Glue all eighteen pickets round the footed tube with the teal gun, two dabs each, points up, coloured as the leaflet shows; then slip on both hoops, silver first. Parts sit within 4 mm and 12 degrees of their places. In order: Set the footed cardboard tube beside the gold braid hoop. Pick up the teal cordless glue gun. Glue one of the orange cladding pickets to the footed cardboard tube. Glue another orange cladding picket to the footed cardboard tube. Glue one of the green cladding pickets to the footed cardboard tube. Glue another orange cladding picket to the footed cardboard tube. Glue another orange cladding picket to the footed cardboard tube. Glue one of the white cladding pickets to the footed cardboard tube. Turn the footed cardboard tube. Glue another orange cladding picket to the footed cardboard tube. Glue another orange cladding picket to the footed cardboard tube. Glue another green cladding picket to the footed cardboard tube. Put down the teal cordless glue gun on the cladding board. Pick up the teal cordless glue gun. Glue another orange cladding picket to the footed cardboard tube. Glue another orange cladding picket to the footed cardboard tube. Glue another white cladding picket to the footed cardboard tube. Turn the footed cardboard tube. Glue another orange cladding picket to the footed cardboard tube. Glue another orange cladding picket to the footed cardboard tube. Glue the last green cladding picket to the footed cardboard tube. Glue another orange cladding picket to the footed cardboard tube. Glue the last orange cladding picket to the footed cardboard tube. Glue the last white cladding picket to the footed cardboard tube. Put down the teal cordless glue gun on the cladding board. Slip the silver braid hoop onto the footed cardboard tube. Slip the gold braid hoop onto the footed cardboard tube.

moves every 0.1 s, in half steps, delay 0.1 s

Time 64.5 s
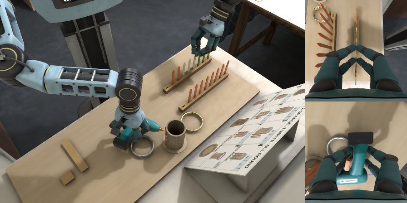C555 R476674345491599488410497543028t519486631i519530631m481527631r481470630e405612363 L537659421459584464434500575000t519506632i519493632m481493631r481509631e545586512

Lt500496498i500506497m500505497r500495498
hold
hold
Lr500496498
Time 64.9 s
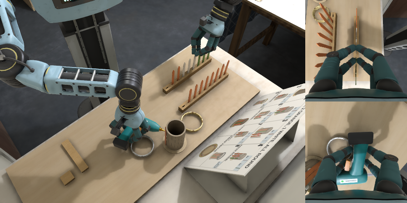C555 R476674345491599488410497543028t519486631i519530631m481527631r481470630e405612363 L537659421459584464434500575000t519506631i519493631m481494631r481508631e545586512

Rt500509497i500486497m500485496r500508499 L498484500
Rt500508498i500488498m500487497r500506499 L498458500
Rt500507498i500490498m500489497r500504499 L497436488499496496500t500497498
Rt500506498i500491498m500490498 L498428464496490493500
Ri500492499m500491498r500505499 L485446434493484489500t500498498
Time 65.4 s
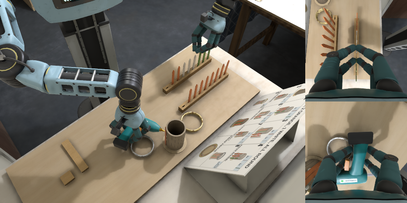C555 R476674345491599488410497543029t519485631i519530631m481527631r481468631e405612363 L537652420460584463433501575000t519506631i519493631m481494631r481508631e544585513

Ri500493499m500492498 L467472409489480488500i500505497
R487498507502502500500t500505498 L444496398489478488500
R467498518502506500500m500493498r500505499 L427508396489478488500i500504498
R438496525500510500500 L417512398489478488500
